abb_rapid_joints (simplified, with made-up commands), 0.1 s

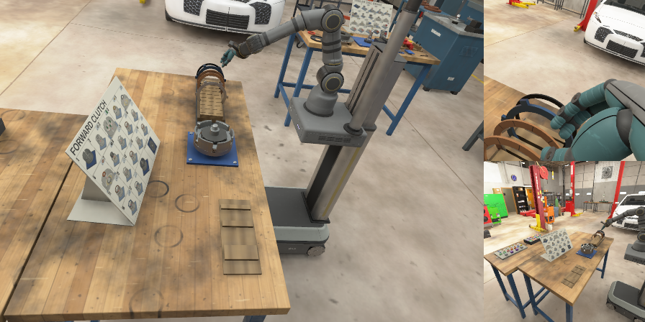R joints 2 13 -1 112 -65 44 141, 530 -132 1061, 50 -6 -86, 0 -100 7, 18, tips 13 24 104, 20 55 105, 6 55 105. Torso joints 588. Base. Camera 687 1273 1660, -19 -75 -63, -98 10 17
MoveAbsJ [2.1,12.5,-0.5,111.7,-64.5,43.8,141.3], v10, fine, tool0;
g_MoveTo 18.3;
Set_thumb [12.7,24.0,103.9];
Set_index [20.0,55.2,105.2];
Set_middle [5.8,54.7,105.4];
Set_torso [587.9];
Set_base [0.0,0.0,0.0];

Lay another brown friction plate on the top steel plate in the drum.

MoveAbsJ [2.3,17.6,-2.8,113.3,-70.0,39.4,149.9], v300, fine, tool0;
g_MoveTo 18.4;
Set_thumb [12.8,24.0,103.9];
Set_index [19.9,54.7,105.2];
Set_middle [5.9,54.2,105.0];
